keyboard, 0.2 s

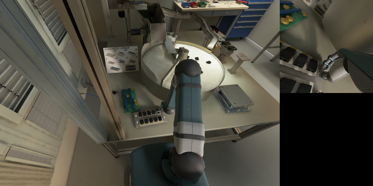R 198 879 497, 1 100 -3, 11 3 99, 10, tips 15 33 125, 24 58 125, 7 58 125. Base. Camera 919, 0 79 62, 100 0 0

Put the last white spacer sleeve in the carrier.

> a6 r18 w3 q1 z28 thumb 0 -10 0 index -1 12 0 middle 0 11 0
